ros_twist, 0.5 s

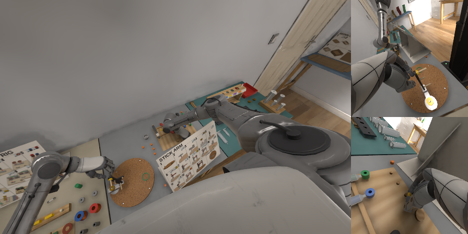R 499 -279 12, 5 -7 -100, -83 -56 0, 3, tips 17 37 122, 19 64 123, 7 47 69, -11 45 61. L 381 229 215, -21 -1 -98, -8 100 0, 11, tips 16 -37 134, 24 -64 135, 7 -64 135, -11 -65 131. Base. Head -24 52. Camera 124 -30 851, 56 -25 -79, -41 -91 0

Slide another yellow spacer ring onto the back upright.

right_twist: {linear: {x: 0.007, y: -0.011, z: 0.000}, angular: {x: 0.00, y: 0.00, z: 0.00}}
right_gripper: {position: 0.000}
right_thumb: {thumb_x: 0.000, thumb_y: 0.000, thumb_z: 0.000}
right_index: {index_x: 0.000, index_y: 0.000, index_z: 0.000}
right_middle: {middle_x: 0.000, middle_y: 0.000, middle_z: 0.000}
right_ring: {ring_x: 0.000, ring_y: 0.003, ring_z: -0.003}
left_twist: {linear: {x: 0.000, y: 0.000, z: 0.000}, angular: {x: 0.00, y: 0.00, z: 0.00}}
left_gripper: {position: 0.011}
left_thumb: {thumb_x: 0.000, thumb_y: 0.000, thumb_z: 0.000}
left_index: {index_x: 0.000, index_y: 0.000, index_z: 0.000}
left_middle: {middle_x: 0.000, middle_y: 0.000, middle_z: 0.000}
left_ring: {ring_x: 0.000, ring_y: 0.000, ring_z: 0.000}
cmd_vel: {linear: {x: 0.000, y: 0.000}, angular: {z: 0.000}}
head: {pan: 0.00, tilt: 0.00}
